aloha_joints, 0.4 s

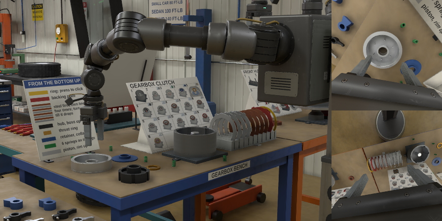R joints 163 20 -124 123 -47 55 -166, 356 -149 1272, 0 0 -100, 0 100 0, 110. L joints 100 46 -125 69 -67 17 143, 576 493 918, -1 -1 -100, 46 -89 0, 82. Torso joints 761. Camera -720 1420 1268, 71 -69 -16, -70 -71 0
[1.754, 0.795, -2.178, 1.210, -1.168, 0.290, 2.487, 0.75, 2.850, 0.347, -2.160, 2.143, -0.815, 0.957, -2.899, 1.00, 0.761]

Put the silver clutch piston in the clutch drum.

[1.612, 0.801, -2.100, 1.101, -1.131, 0.244, 2.436, 0.75, 2.849, 0.347, -2.159, 2.145, -0.814, 0.955, -2.897, 1.00, 0.762]
